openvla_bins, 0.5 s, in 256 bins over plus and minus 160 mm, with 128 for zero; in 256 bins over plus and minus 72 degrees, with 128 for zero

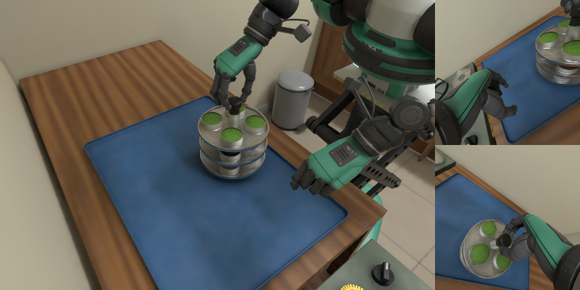R 40 -103 661, 2 71 70, -88 34 -33, 28, tips 16 26 124, 24 69 125, 6 69 125, -10 41 58, -21 40 52. L 192 74 606, -10 54 84, 89 -33 31, 31, tips 15 -15 124, 15 -79 125, 6 -43 74, -9 -40 66, -21 -39 60. Camera 1410, -1 -72 -69

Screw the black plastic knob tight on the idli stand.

128 127 129 127 102 102 83 127 120 130 129 133 129 128 133 130 128 127 129 128 128 129 128 128 128 128 128 128 84 128 128 128 128 128 128 128 128 128 128 128 128 128 128 128
